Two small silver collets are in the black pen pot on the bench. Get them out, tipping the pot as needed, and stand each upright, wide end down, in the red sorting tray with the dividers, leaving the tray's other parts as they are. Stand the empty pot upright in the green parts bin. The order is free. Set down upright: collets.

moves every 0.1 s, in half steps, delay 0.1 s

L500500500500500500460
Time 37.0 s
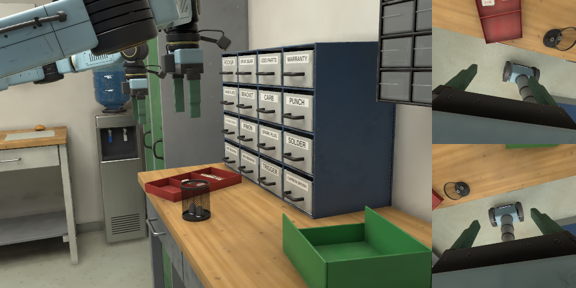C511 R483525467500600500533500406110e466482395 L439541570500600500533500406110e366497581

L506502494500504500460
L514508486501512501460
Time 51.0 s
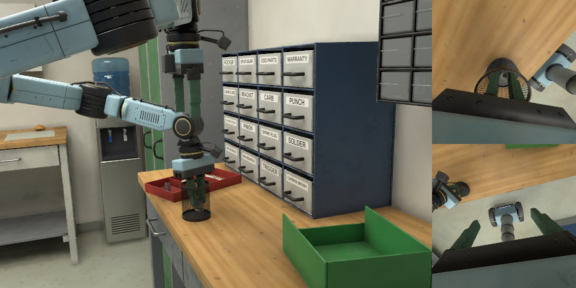C511 R483525467500600500533500406110e466482395 L484592527509599491426500433019e410522552

L493406510e490450524
L490410513e489452523
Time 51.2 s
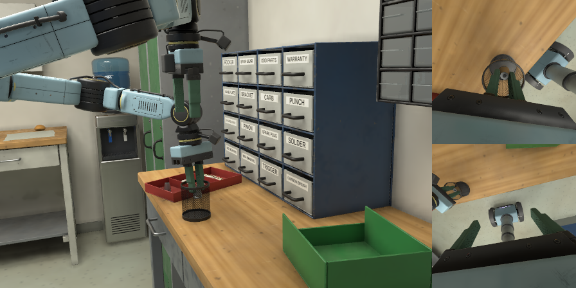C511 R483525467500600500533500406110e466482395 L483583528509599491426500433019e409518555

L483424537e480458528
L473444564
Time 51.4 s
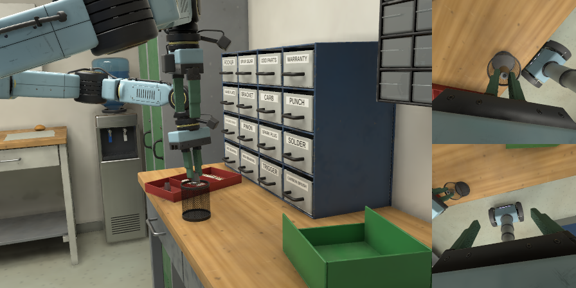C511 R483525467500600500533500406110e466482395 L482573530509599491426500433019e408513557

L466472588
L462494598
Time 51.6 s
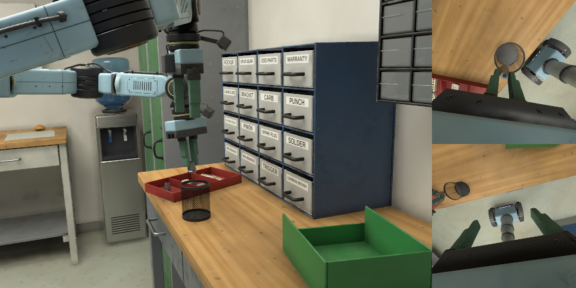C511 R483525467500600500533500406110e466482395 L479568538509599491426500433019e404509561

L462506603
L462508603
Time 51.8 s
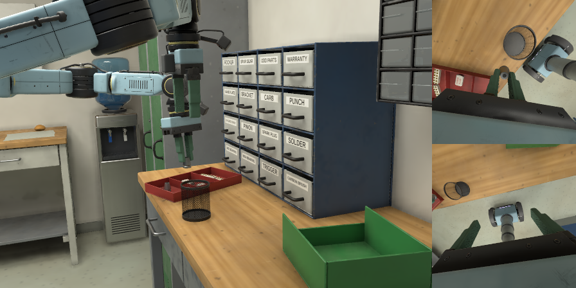C511 R483525467500600500533500406110e466482395 L475568549509599491426500433019e399509566

L462510603e455500528
L464514602e463498523
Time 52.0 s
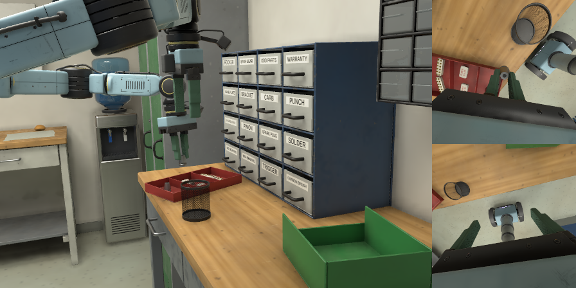C511 R483525467500600500533500406110e466482395 L471569560508599490426500433019e393510570

L468532592
L471556578
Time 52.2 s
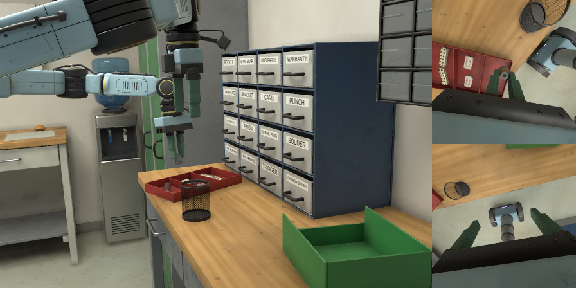C511 R483525467500600500533500406110e466482395 L467571571508599490426500433019e389509572

L480574551
L490576527
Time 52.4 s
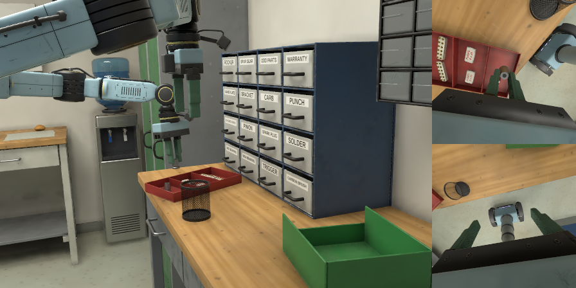C511 R483525467500600500533500406110e466482395 L464578578508599490426500433019e387512573

L497562508
L500542503
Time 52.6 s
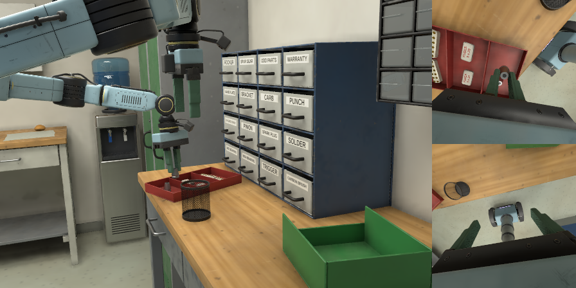C511 R483525467500600500533500406110e466482395 L463586580508599490426500433019e387516573

L500520500
hold
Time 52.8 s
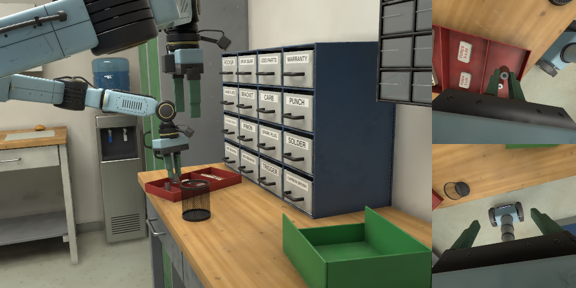C511 R483525467500600500533500406110e466482395 L463589581508599491426500433019e387518572

hold
L501512499
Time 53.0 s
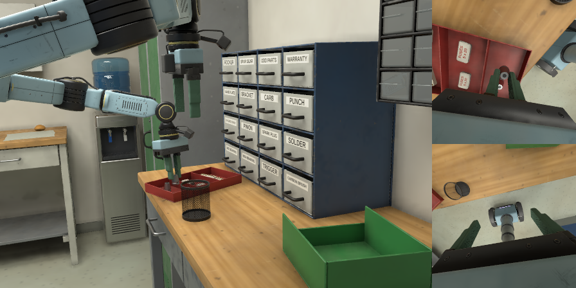C511 R483525467500600500533500406110e466482395 L463590580508599491426500433019e387518572

L501524499
L500530500
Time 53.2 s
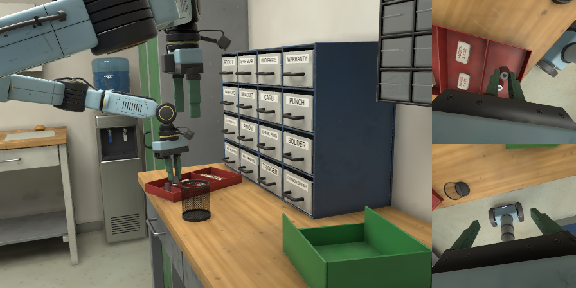C511 R483525467500600500533500406110e466482395 L463592580508599491426500433019e387519572

L499528501
L500522500
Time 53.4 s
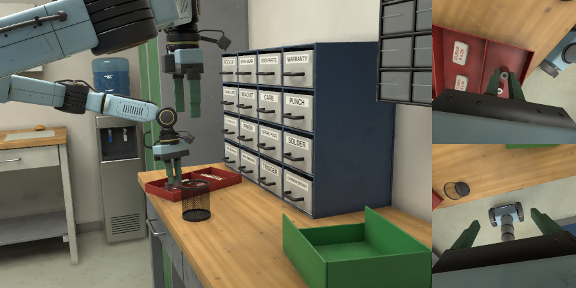C511 R483525467500600500533500406110e466482395 L463595580508599491426500433019e388521571

L500514500
L500510500
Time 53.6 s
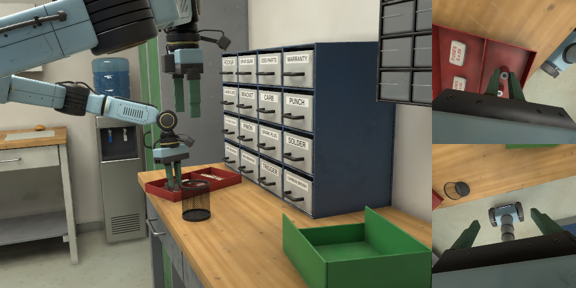C511 R483525467500600500533500406110e466482395 L463597580508599491426500433019e388522570

L500510500
L500510500
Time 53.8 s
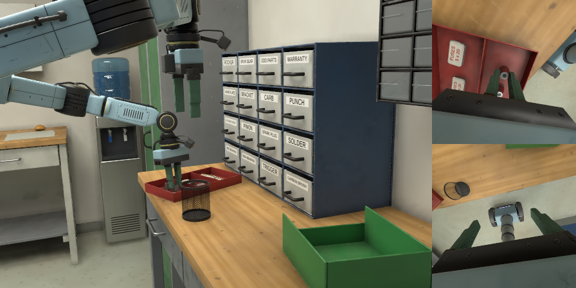C511 R483525467500600500533500406110e466482395 L463598580508599491426500433019e389522570

L500508500
L500504500
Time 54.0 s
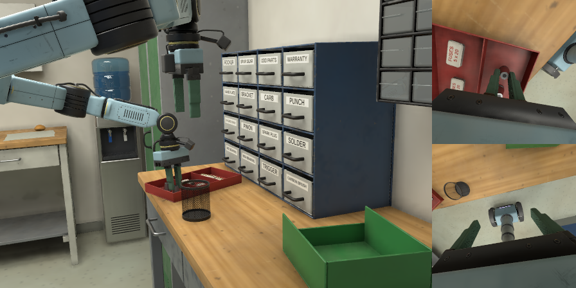C511 R483525467500600500533500406110e466482395 L463599580508599491426500433019e389523570

hold
hold
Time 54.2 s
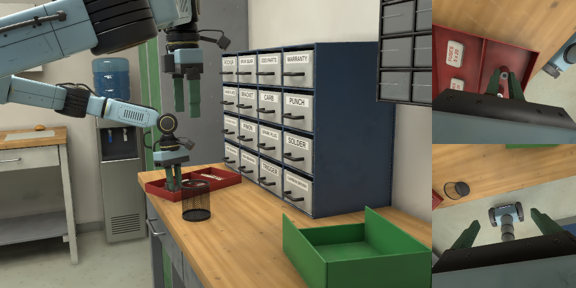C511 R483525467500600500533500406110e466482395 L463599580508599491426500433019e389523570

R501512518503496497492 L500504500500500500510
R503524540506492491500 L500500500500500500508
